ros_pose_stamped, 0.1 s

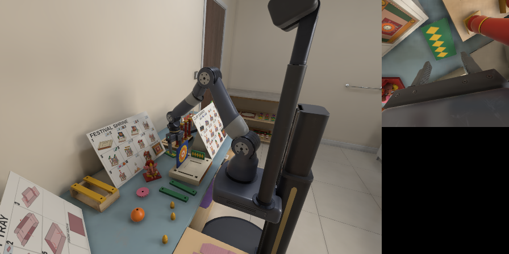R 488 -74 48, -7 3 -100, -31 -95 -1, 72. Base. Camera -4 801 632, 37 -84 -39, -91 -42 3
pose: {position: {x: 0.4883, y: -0.0737, z: 0.0484}, orientation: {x: -0.987, y: 0.156, z: 0.034, w: 0.008}}
gripper: {position: 0.0722}
base: {forward: 0.0000, left: 0.0000, turn_left: 0.000}

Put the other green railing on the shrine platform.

pose: {position: {x: 0.4905, y: -0.0730, z: 0.0298}, orientation: {x: -0.987, y: 0.159, z: 0.036, w: 0.005}}
base: {forward: -0.0001, left: -0.0001, turn_left: 0.000}
